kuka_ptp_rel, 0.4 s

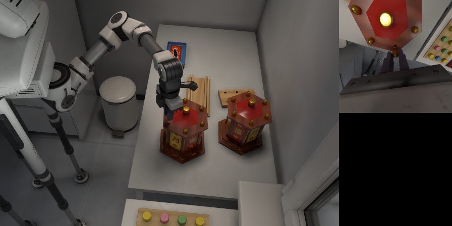R joints -46 113 73 109 62 97 88, 649 -112 240, 0 0 -100, 39 -92 1, 17. Torso joints 530. Base. Camera 564 -792 1102, 8 62 -78, 100 -9 3

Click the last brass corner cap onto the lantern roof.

PTP_REL {A1 -0.23, A2 -1.82, A3 2.27, A4 2.02, A5 2.37, A6 -2.05, A7 -0.45}
GRIP(0.0)
